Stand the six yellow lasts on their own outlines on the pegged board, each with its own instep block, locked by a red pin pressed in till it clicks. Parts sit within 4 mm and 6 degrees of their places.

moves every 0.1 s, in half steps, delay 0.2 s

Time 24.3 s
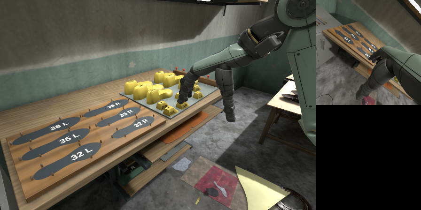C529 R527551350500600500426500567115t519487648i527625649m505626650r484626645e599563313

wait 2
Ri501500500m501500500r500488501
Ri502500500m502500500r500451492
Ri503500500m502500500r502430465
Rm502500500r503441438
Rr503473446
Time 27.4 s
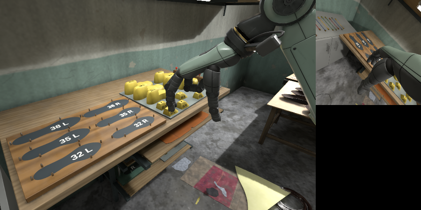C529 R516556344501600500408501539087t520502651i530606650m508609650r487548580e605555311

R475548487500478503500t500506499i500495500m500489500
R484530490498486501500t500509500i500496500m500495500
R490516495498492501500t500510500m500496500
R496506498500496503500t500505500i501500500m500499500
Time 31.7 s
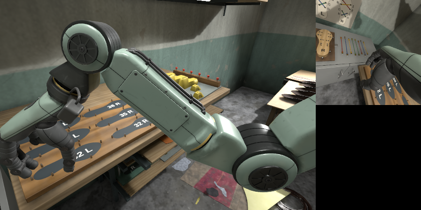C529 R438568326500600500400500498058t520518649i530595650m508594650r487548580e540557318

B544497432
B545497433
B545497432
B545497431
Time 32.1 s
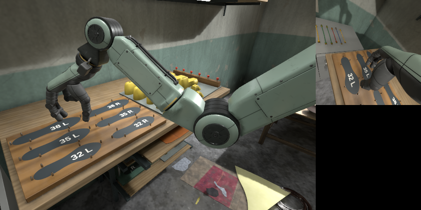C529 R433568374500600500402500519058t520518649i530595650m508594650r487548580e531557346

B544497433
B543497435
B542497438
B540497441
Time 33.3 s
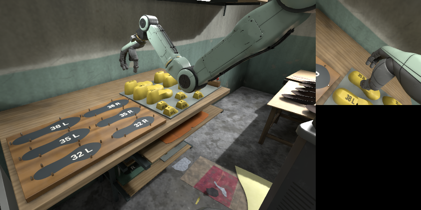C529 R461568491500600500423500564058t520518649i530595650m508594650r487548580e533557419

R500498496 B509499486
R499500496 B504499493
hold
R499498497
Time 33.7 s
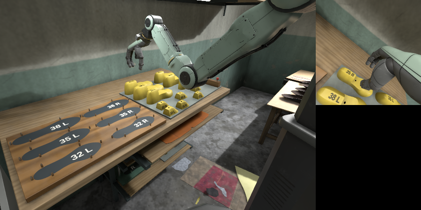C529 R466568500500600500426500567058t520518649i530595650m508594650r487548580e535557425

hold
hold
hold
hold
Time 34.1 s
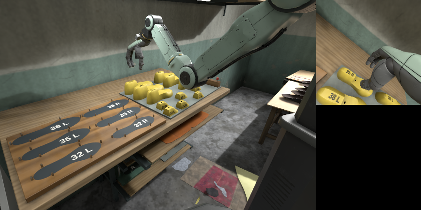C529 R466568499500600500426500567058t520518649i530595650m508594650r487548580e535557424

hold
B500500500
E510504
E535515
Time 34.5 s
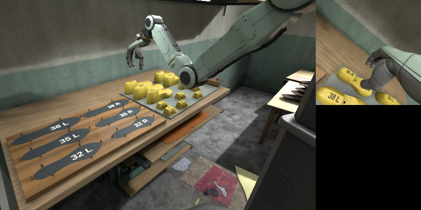C529 R466568499500600500426500567058t520518649i530595650m508594650r487548580e535557425

E568528
E594539
E603543
E592538
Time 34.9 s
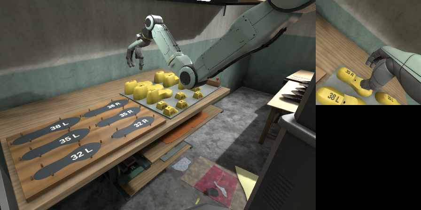C529 R466568499500600500426500567058t520518649i530595650m508594650r487548580e535557425

E562526
hold
hold
hold
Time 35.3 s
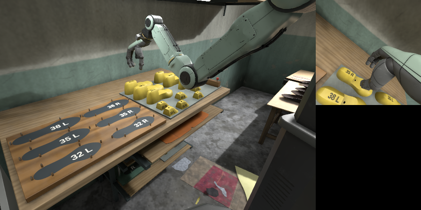C529 R466568499500600500426500567058t520518649i531595650m508594650r487548580e535557425

hold
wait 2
R503516500
R506536501
R506552501500502500500
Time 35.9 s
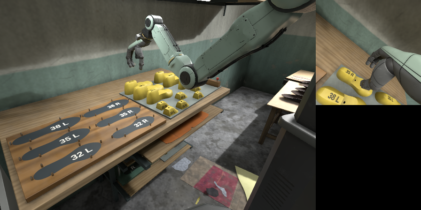C529 R466568499500600500426500567058t520518649i531595650m508594650r487548580e535557424

R506556501
R506546501
R503532500
R502518499
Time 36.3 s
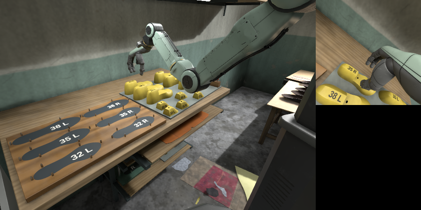C529 R467579500500600500426500568058t520518649i531595650m508594650r487548580e538561421

R502508499
R500502500
hold
hold
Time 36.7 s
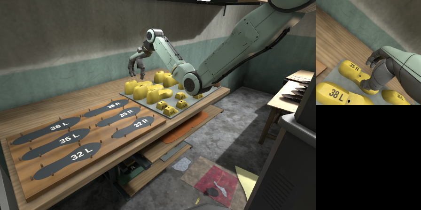C529 R467583499500600500426500568058t520518649i531595650m508594650r487548580e539562420

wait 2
R500514500
R500530500
R502544499
R502550499
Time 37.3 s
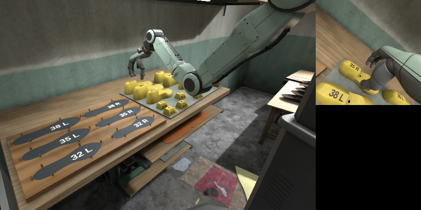C529 R467585499500600500426500568058t520518649i531595650m508594650r487548580e539563419

R502550499
R500544500
R500534500
R502522499
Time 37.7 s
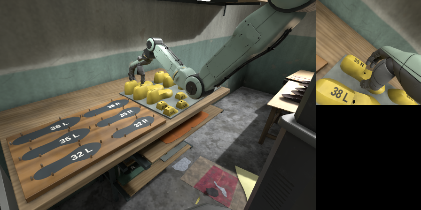C529 R467595499500600500426500568058t520518649i531595650m508594650r487548580e541566416

R500510500
R500504500
hold
hold
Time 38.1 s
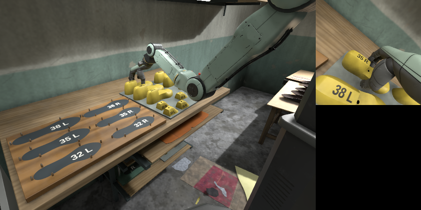C529 R467600499500600500426500568058t520518649i531595650m508594650r487548580e542566416

R500498500t500502500i500498500m500498500
Rt500505500i500495500m500495500
Ri500495500
Rt500505500i500495500m500495500
Rt500504500i500494500m500495500
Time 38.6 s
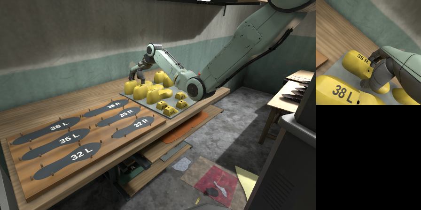C529 R467600499500600500426500568052t520520649i530591650m508591650r487548580e542566416

Rt500504500i500494500m500495500
Rt500504500i500494500m500501500
Rt500506499i500497499m500497499r500500499
Rt501521495i499490497m500490496r500500497
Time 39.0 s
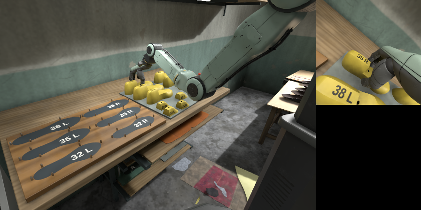C529 R467600499500600500426500568043t520524649i531585650m508588650r487548580e542566416

Rt503533490i498484495m500483494r500500496
R500496500t503537488i498481495m499481494r500500496
R500480500i498480495m499481494r500500496
R500458500r500500497
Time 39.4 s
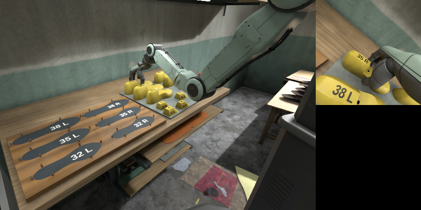C529 R467600499500600500427500568039t520527648i530585650m508587649r487548576e542566416

R500428500r500500497
R499408493t503537488r500501497
R496404475
R491414453500502500500r500501497
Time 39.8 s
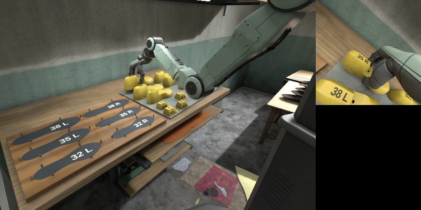C529 R467586499500600500426500568039t520527649i530584650m508586650r487549572e540564418

R488442426
R483470404499502498500r500501497
R482488397
R481494395
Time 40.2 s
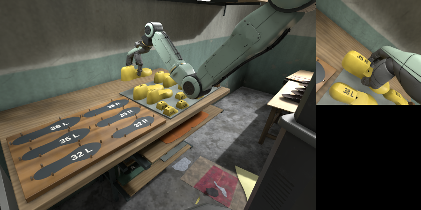C529 R465574484500600501428499569039t519527649i530584650m508586650r486550569e537566413

R481498395
R482500397497502500500
R482500397t504537488r500501500
R481498395499502498500
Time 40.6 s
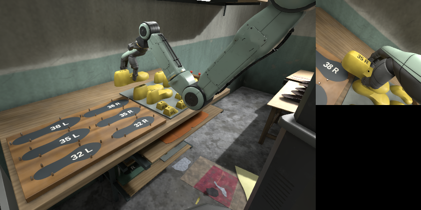C529 R461573462499600501428499570039t519527649i531584650m508586650r486551568e537571401

R481498395
R482498397
R482498397
R482502397497502500500
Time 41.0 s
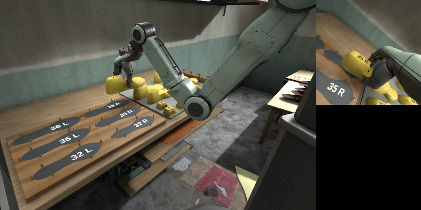C529 R457573439500600501429499570039t520527649i531584650m508586650r486551568e537574390

R485516403
R486534414500502500500
R491554446500500500500
R497568477
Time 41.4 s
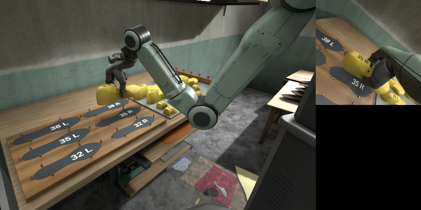C529 R453577418500600501430499572039t520527649i531584650m508586650r486551568e539577380

R500558497
R501538502
R501520502
R502508499
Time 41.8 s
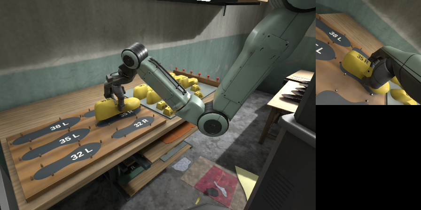C529 R453590415500600500430500571039t520527649i531584650m508586650r486551568e546580377

R500500500
hold
hold
hold
hold
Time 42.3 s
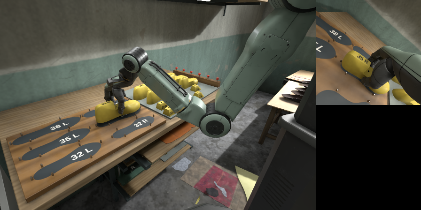C529 R453592415500600500430500571039t520527649i531584650m508586650r486551568e547580377

hold
R500504500502502499500
R500512500500502497500
R500514500
R500512500
R502512499
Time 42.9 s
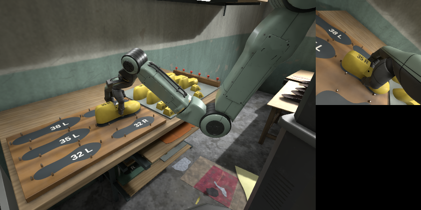C529 R453594415501600500431501572039t520527649i531584650m508586650r486551568e547580376

R502510499
hold
R500500500502500499500
hold
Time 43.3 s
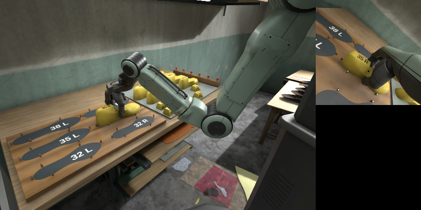C529 R453596415501600500431501572039t520527649i531584650m508586650r486551568e549581376

hold
R503500500t503529492i499486497m499486496
R503498500t501510498i500495499m500495499
Rt500499500i499500500m500501500
Ri500501500
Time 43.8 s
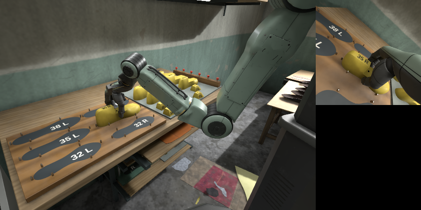C529 R453597415502600501430501572040t520527649i531585650m508586650r486551568e549581376

Ri500501500
R500496500t500500499i500501500m500501500
R500480500t500498500i500503500m500503500
R501458502t500493500i500506500m500507500r500499503
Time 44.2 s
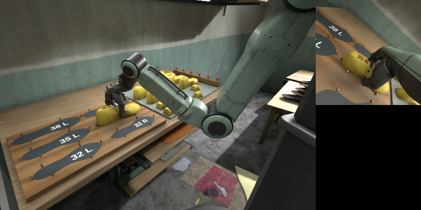C529 R453596415502600501431501572044t520524649i531586650m508588650r486551568e548581376

R503434510t500492500i500508500m500508500r500498507
R510420525t500495500i500505500m500504500r500497508
R524434553r500498507
R536460578m500499500r500499505
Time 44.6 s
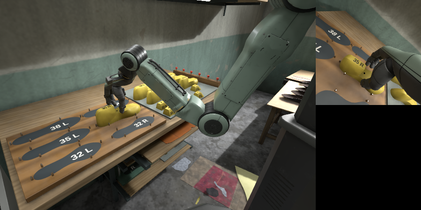C529 R453585417501600501431500572058t520518649i531593650m508596650r487550573e542578379

R541482595t500501500
R542494599500498500500r500500502
R544498598
R543498596
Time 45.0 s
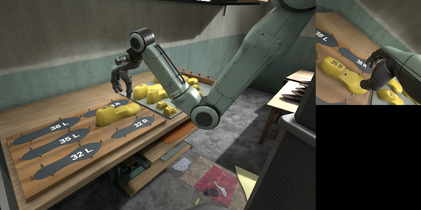C529 R461578434502600500430501572058t520517649i531594650m508595650r487548579e542577387

R543500596500500500500
R543502596
R541500597501500502500
R544498598
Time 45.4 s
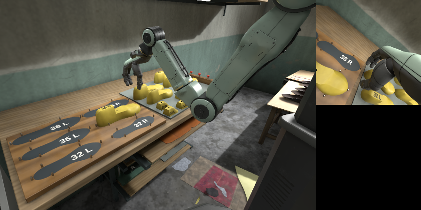C529 R471578456502600500429501571058t520518649i531594650m508595650r487548580e544575397

R544500598501498502500
R543500596
R543500596
R543498596
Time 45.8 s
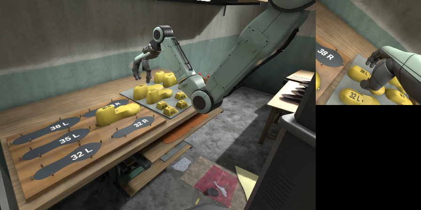C529 R480578477500600500428501570058t520518649i531594650m508595650r487548580e547572408

R543498596
R543500596503498500500
R543500596
R543500596
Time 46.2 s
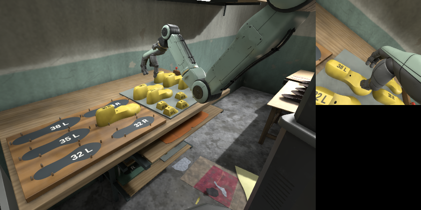C529 R489578499500600500428501570058t520518649i531594650m508595650r487548580e549566420

R543500596
R541500597
R541502597501498502500
R541504595
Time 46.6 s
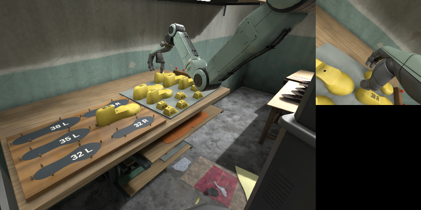C529 R499578520501600500428501569058t520518649i531594650m508595650r487548580e552558433

R538508587
R534512575
R524516553
R512516531
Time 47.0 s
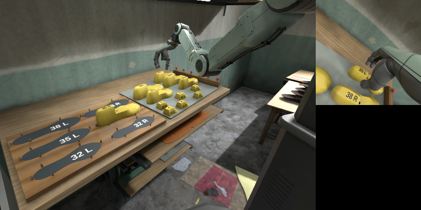C529 R508579540500600499427501568058t520518649i531594650m508595650r487548580e556546446

R503512513
R500506503
R499506498
hold
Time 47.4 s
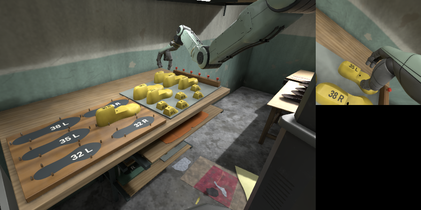C529 R510582547500600500427500568058t520518649i531594650m508595650r487548580e557543448

hold
hold
hold
R498514501
R498530501
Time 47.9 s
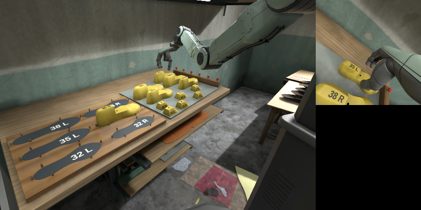C529 R510583547500600500427500568058t520518649i531594650m508595650r487548580e557543448

R497542500500498500500
R499548498
R500550500
R500544500
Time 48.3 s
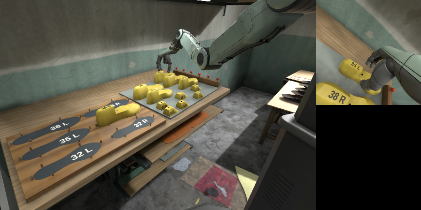C529 R510590547500600500426500568058t520518649i531594650m508595650r487548580e557544447

R500534500
R500524500
R500512500
hold
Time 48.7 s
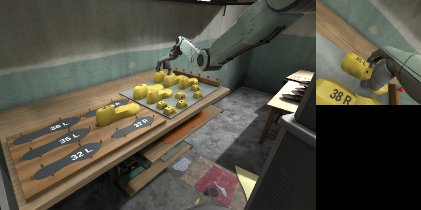C529 R510599547500600500426500568058t520518649i531594650m508595650r487548580e557545447

hold
Rt500502500i500498500m500498500
Rt500505500i500495500m500495500
Ri500494500m500495500
Rt500505500i500494500m500495500
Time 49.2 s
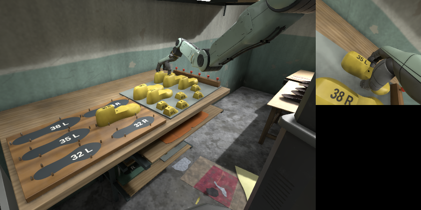C529 R510600547500600500426500568056t520518649i531593650m508594650r487548580e557545446

Rt500504500i500494500m500495500
Rt500504500i500494500m500494500
Rt500504500i500497500m500500499
Rt500505499i500496499m500496499
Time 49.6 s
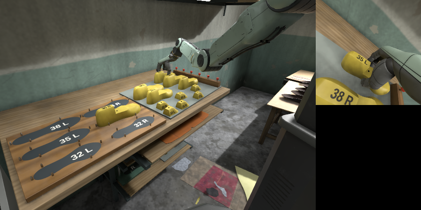C529 R510600547500600500426500568044t520524649i531586650m508588650r487548580e557545447

R502500499t501520496i499490498m499490497r500501497
Rt503533490i498483495m499483494r500500496
R500496500t503537488i498481494m499481493
R500480500t503537488i498480494m499480493r500500497
R500456500r500500497
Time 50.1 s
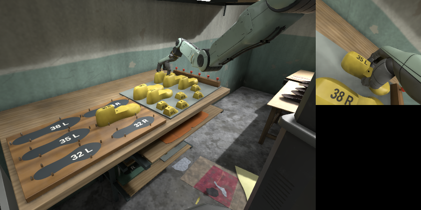C529 R510600547500600500426500568039t520527648i531584650m508586650r487548576e557545446

R499422498m499481494r500500497
R495400491r500501497
R481400469r500501497
R465414443
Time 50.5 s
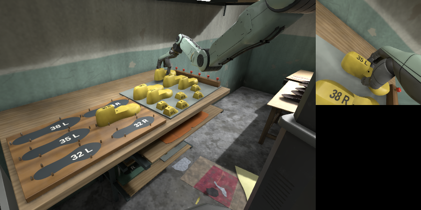C529 R510588546500600500426500568039t520527649i531583650m508586650r487548573e556545447

R451444419t504538487r500501497
R439474400
R433494389
R433496389497502500500r500502499
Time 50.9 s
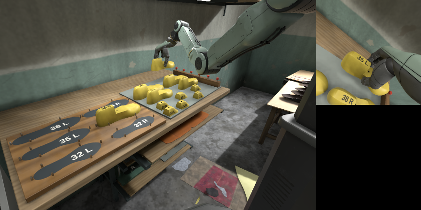C529 R502573533500600501427499568039t520527649i531583650m508586650r486550569e552553439

R435496391
R435498391
R435498388
R434498387499500498500
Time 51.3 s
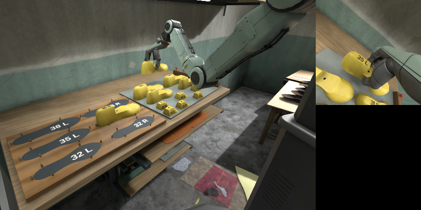C529 R487573509500600501427499569039t520527649i531583650m508586650r486552568e546562425

R433498389
R433498389
R435496391
R436496390
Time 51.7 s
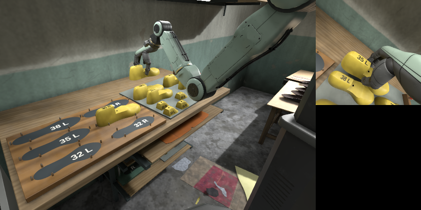C529 R473573485500600501428499569039t520527649i531583650m508586650r486552568e540568411

R436496390498502501500
R438498391
R436498393
R436498393
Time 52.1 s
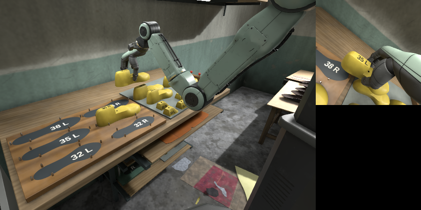C529 R459573460500600501428499570039t520527649i531583650m508586650r486552568e535571399

R438496391
R436496390
R436496390
R438496391
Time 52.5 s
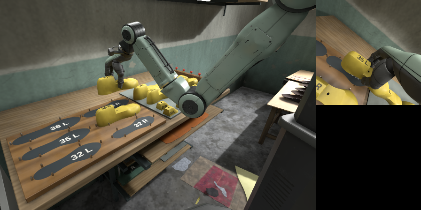C529 R445573437500600501428500570039t520527649i531583650m508586650r486552568e529571389

R437496394
R436496393498502501500
R438498391
R436496390500500500500
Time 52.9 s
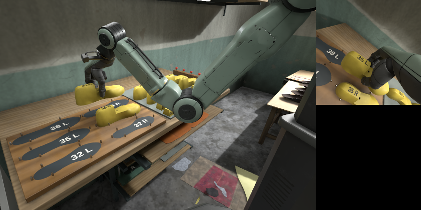C529 R430573413500600500429500570039t520527649i531583650m508586650r486552568e521568379

R438496391
R438496391
R440508395498500501500
R442522400
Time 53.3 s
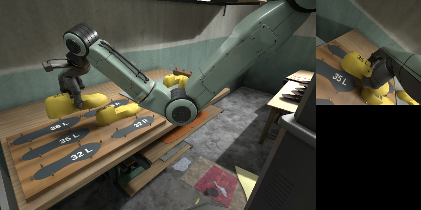C529 R416573389500600501429500571039t520527649i531583650m508586650r486552568e512562368

R461546431
R482568468
R498566494
R502544503
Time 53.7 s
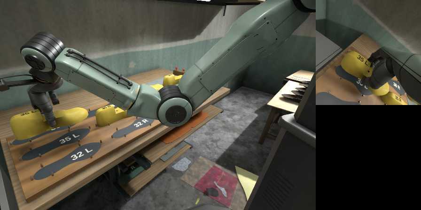C529 R406582370501600500429500571039t520527649i531583650m508586650r486552568e509559360

R502524503
R501510502
hold
R501500502500502500500
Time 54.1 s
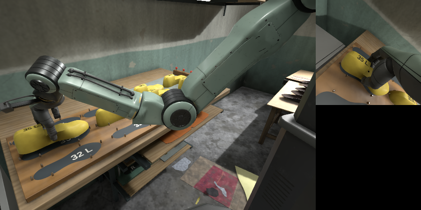C529 R405591370500600500429500571039t520527649i531583650m508586650r486552568e511561361

hold
hold
hold
hold
